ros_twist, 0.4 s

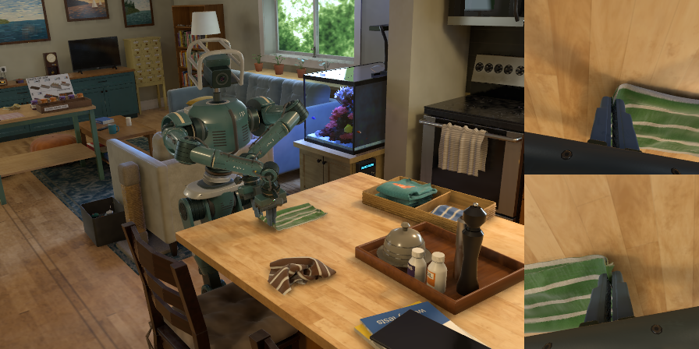R 518 -97 35, -14 8 -99, -6 -100 -7, 4. L 426 -89 35, 21 3 -98, 8 100 5, 4. Base. Camera 1942 -1122 843, -77 54 -33, 59 81 -5

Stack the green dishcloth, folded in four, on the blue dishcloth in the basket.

right_twist: {linear: {x: 0.000, y: 0.011, z: 0.045}, angular: {x: 0.00, y: 0.00, z: 0.00}}
right_gripper: {position: 0.000}
left_twist: {linear: {x: 0.001, y: 0.011, z: 0.046}, angular: {x: 0.00, y: 0.00, z: 0.00}}
left_gripper: {position: 0.000}
cmd_vel: {linear: {x: 0.000, y: 0.000}, angular: {z: 0.000}}
